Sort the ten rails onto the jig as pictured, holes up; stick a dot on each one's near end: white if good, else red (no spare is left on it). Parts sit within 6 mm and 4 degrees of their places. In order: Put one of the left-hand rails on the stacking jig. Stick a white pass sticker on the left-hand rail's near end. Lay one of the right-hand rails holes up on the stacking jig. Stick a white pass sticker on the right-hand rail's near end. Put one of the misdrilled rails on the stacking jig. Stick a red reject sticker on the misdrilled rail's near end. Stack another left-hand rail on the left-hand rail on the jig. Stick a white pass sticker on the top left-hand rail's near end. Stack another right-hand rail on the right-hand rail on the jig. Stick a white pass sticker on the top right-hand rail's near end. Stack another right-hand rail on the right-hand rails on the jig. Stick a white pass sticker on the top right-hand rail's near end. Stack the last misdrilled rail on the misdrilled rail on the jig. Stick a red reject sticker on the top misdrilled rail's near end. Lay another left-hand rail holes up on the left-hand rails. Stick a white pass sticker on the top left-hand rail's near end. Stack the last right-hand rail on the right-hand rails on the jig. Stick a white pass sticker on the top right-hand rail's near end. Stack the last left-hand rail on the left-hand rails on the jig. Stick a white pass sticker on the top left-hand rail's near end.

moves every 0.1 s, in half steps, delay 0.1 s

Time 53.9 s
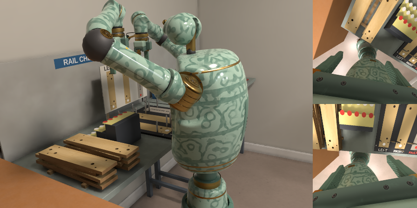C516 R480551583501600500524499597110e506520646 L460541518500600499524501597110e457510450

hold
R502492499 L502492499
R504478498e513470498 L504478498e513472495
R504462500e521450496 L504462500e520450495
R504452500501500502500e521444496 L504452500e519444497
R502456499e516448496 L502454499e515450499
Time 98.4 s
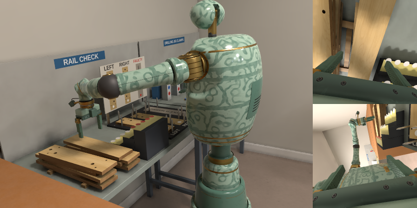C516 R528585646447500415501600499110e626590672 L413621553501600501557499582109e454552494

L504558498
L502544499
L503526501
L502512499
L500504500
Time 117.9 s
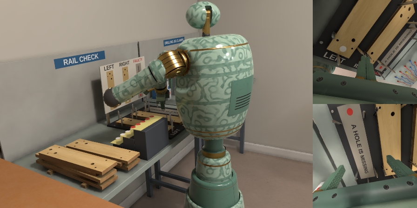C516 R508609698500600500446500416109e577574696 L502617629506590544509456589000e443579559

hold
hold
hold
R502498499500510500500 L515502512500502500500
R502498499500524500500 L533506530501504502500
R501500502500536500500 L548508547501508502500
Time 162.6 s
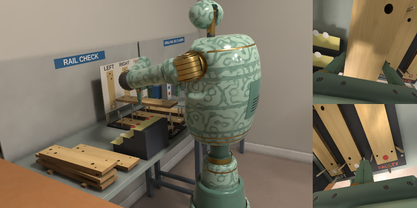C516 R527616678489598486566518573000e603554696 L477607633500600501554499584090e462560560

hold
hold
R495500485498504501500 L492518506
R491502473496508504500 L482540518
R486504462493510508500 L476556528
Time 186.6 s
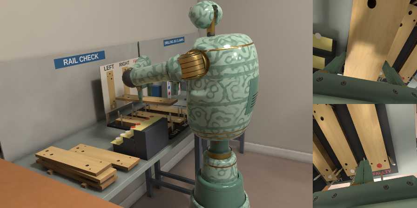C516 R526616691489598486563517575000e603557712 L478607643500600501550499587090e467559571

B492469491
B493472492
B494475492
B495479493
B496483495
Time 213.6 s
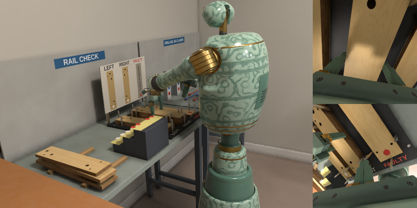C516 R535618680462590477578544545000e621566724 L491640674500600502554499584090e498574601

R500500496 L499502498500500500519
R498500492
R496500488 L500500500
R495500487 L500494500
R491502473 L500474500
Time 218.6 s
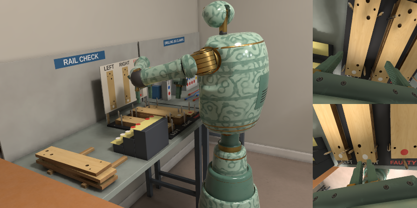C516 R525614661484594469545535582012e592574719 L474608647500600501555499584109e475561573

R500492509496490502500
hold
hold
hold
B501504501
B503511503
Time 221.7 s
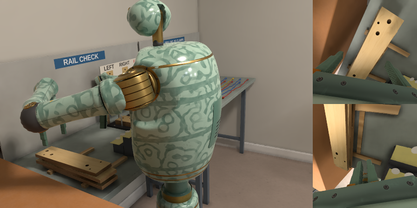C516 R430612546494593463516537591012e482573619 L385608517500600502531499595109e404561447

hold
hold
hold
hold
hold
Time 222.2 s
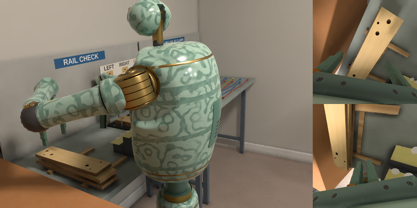C516 R430612546494593463516538591012e482573619 L385608517500600501532499595109e404560447

hold
hold
R509492509496490502508 L503502501500502500500
R519484520492478502500 L506504504500506500500
R531478529488466499500 L508504507500508500500
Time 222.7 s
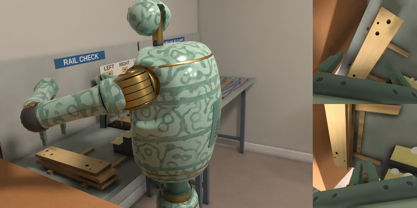C516 R431612547495592462514539591020e483573619 L385609517500600501532499595109e404561447

R539472537486456498500 L510504506500508500500
R544468543483450497500 L510508506500510500500
R550468546480446496500 L511508508500512500500
R555474542481442494500 L512508510500512500500
R559486533483442493500 L513510509500512500500
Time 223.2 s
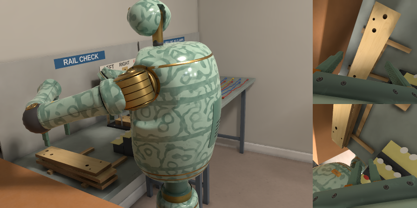C516 R441604557514586450477552582020e492568626 L387610520500600501541499591109e405562448

R564502519484442490500 L513510507500512500500
R567514509487442488500 L510508506500510500500
R564520503490446489500 L508506507500508500500
R556522501493454490500e491516491 L507504505500508500500
R545518500495464491500 L506504504500506500500
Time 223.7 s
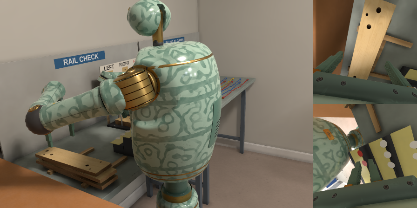C516 R458605563547576455445565553020e493567626 L390613522500600501550499587109e405564450

R531512500496474493500 L505504502500504500500
R517506498498486496500
R506502499 L503500501500502500500
hold
hold
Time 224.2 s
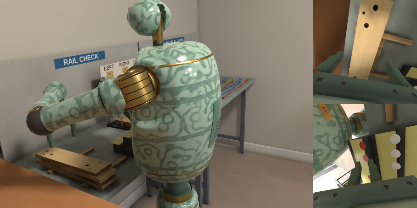C516 R465608563559572463439569539020e492569625 L391614523500600501553499585109e406565451

R505508497498500496500 L513520491
R508518494496500493500 L525544483
R510522493495500491500 L529564481
R510520493495500494500 L525574483
R510516493 L517570489
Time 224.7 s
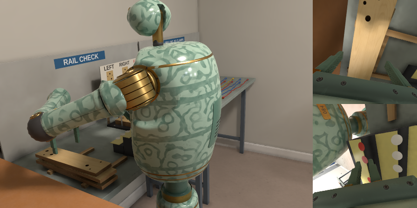C516 R467611562562569462442573537020e492571624 L395623520500600501553499585109e407571448

R513510494 L507554496
R513504494 L502534499
R509498495 L500516500
R503492496 Le504510500
R501490497
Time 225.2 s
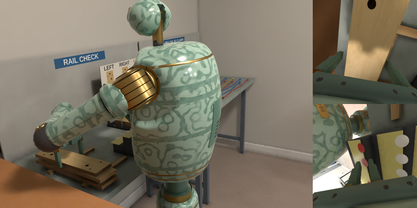C516 R469614560563567461443574536020e494573624 L397635519500600501553499585109e410578447

R504488498
R504488498
R504492498
hold
hold
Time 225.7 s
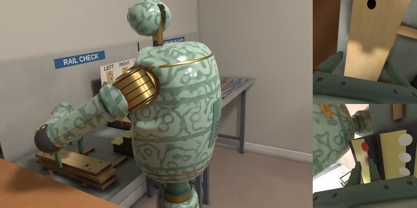C516 R470611560563567461443574536020e494572624 L397635519500600501553499585109e411579447

R500500500499502498480 L502500499500500500460
L502500499500500500460
R500498500500500500500 L500500500500500500460
L500500500500500500490
L500500500500500500490
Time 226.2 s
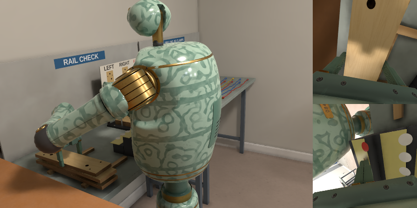C516 R470611560563567460444574536000e494572624 L397635519500600501553499585090e411579447

L500500500500500500490
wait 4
R500486500506500508500 L500488500
R498474501511500517500 L500474500
R495470503513504521500 L500464500
R489472505513510518500 L502458499
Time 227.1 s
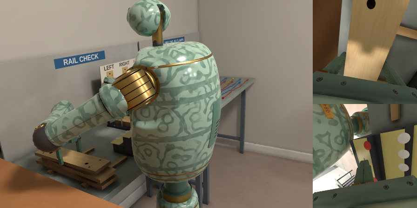C516 R469608560557574464438567540000e494570626 L397632519500600501553499585090e410578446

R480482510512524514500 L502452499
R469492514507536510500 L502446499
R462498517506546508500 L500440500
R457498522509554509500e536496509 L501436502
R454498523511558508500 L502440504500498500500
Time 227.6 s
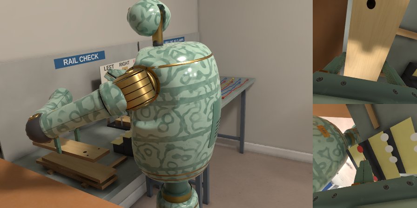C516 R461604564536583457448556565000e499565629 L397618519500600501553499585090e407569446

R452498524513558507500 L505446509500496500500
R453500526513558504500 L505458520500494500500
R455502531513558504500 L507470528501492502500
R459508543515556504500 L510484538501488502500
R464516554519556502500 L512490546500486500500e506496546
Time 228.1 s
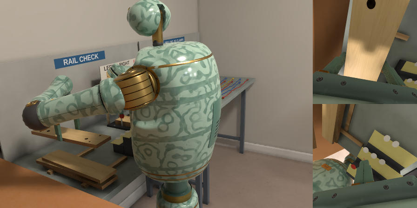C516 R448605572507590457489544589000e507563631 L399607523499600501548499588090e404560450

R472526568522554500500 L514494549500484500500
R480534575524552499500 L514496549500484500500
R485532572522546495500 L513498543501486502500
R489528564520538495500 L511496535501488502500
R490520547516530496500 L509496527502492499500
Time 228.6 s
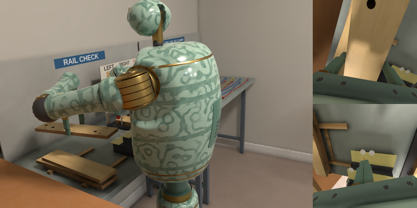C516 R442613590493597476534525591000e512560632 L402607536499600501534500594090e406559462

R494514532512520496500 L505498520502494499500
R499506516505510497500 L503498510
hold
hold
hold
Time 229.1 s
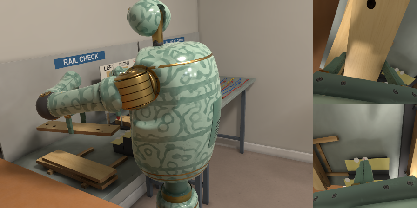C516 R440616596493598484546518587000e512560632 L403607540500600501531499595090e408558467

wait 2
B500499500
B499497499
R500500500 B499494499
B498491498
B497487497
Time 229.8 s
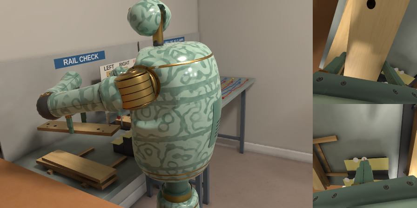C516 R441616597493598484546518587000e513560633 L404607541500600502531499595090e408558468

B497484496
B496481496
B495478495
B495476494
B494473493
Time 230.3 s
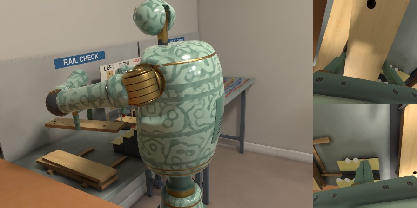C516 R447616607492598484547518586000e519560641 L409607551500600501532499595090e413558477

B493470493
B493467492
B493465492
B492463491
B491461491
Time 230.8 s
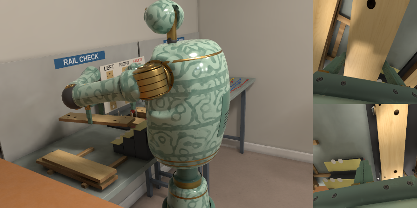C516 R460616623492598484550518585000e532560656 L420607569500600501535499594090e421558495

B491459490
B491457490
B490456489
B490454489
B490453489
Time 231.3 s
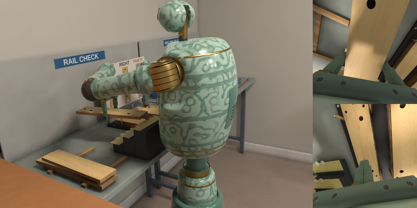C516 R476616645491598484553518583000e551560675 L434607592500600501539499592090e433558519

B489453489
B489452489
B489451489
B489451488
B489452488
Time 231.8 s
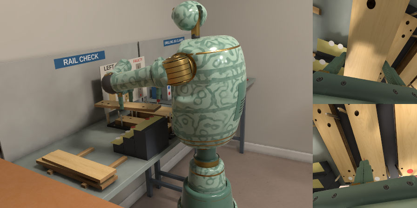C516 R497616670491598485556518581000e572560696 L453607618500600501543499590090e448558545

B489451489
B489451489
B490452489
B490453488
B490454489
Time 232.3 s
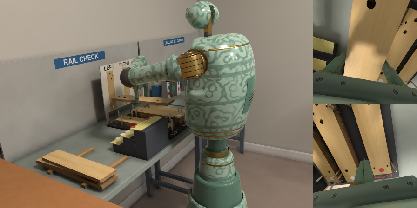C516 R519616694490598485560518578000e595560717 L473607644500600501547499589090e465558571

B490456490
B490457490
B491458490
B492460490
B492462491
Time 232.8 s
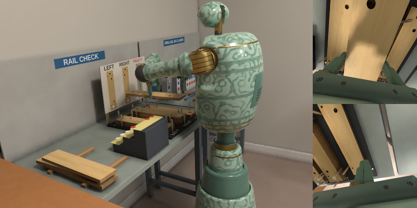C516 R540616714489598486563518576000e617560734 L491607667500600501550499587090e480558594

B492464492
B492467492
B493469492
B494472493
B495475494
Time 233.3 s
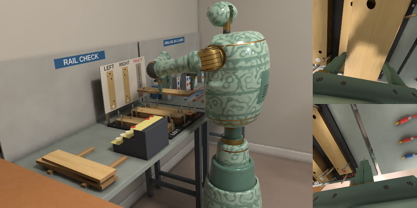C516 R557616730489598486565518573000e635560748 L507607684500600501553499585090e494558612

B495477495
B495480496
B496483496
B497486496
R499498498 B498489497
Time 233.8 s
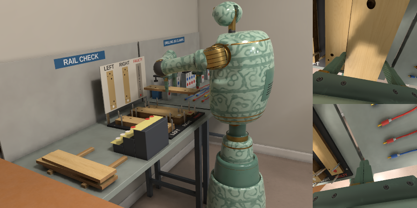C516 R568616740489598486567518572000e646560756 L517607695500600501554499584090e502558623

B499492498
hold
hold
hold
hold
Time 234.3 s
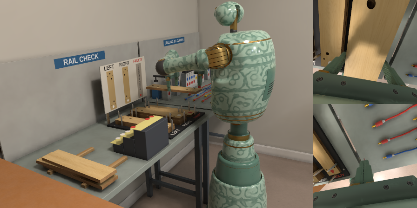C516 R571616743489598486567518572000e649560758 L520607698500600501555499583090e505558626

hold
R496500488499504503500 L493516508
R488502472496506504500 L480538514
R482504460492510506500 L471556522
R477504451491512509500 L466566526
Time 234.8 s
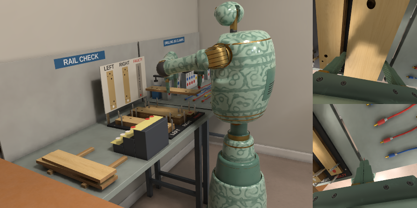C516 R570616740487598485569520570000e649561758 L518611700500600501555499583090e506561627

R474504439490516512500 L473570522
R469504430488518513500 L482570513501498502500
R468504429489518514500 L491568505
R468504433489518514500 L496566502
R473504442491516513500 L500558500
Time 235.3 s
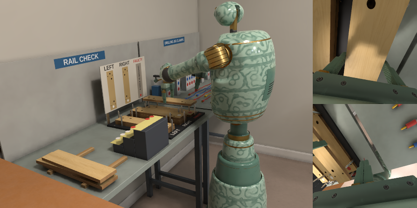C516 R562617723474594479576533556000e645566757 L511631705500600501554499584090e514570632

R478504453492512511500 L502548499
R484502463494508510500 L500536500
R489500474496506506500 L500524500
R495500485 L500510500
R500498496498502501500 L501502497
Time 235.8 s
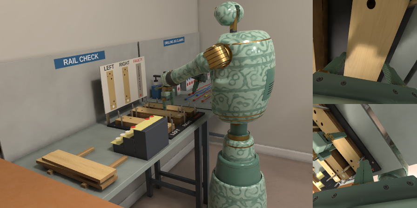C516 R556618712463590477578544546000e642571756 L511643705500600502554499584090e518576633

hold
hold
R498500496 L502502499500500500519
R496502493
R497502490 L500502500
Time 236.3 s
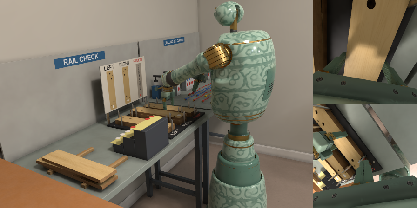C516 R556618711463590476578544544000e642572755 L511644705500600502554499584098e518576633

R495500487 L500496500
R489500470 L500472500
R482504451503500501500 L498444496
R474508426 L492420484
R467508407500500500500 L482408469
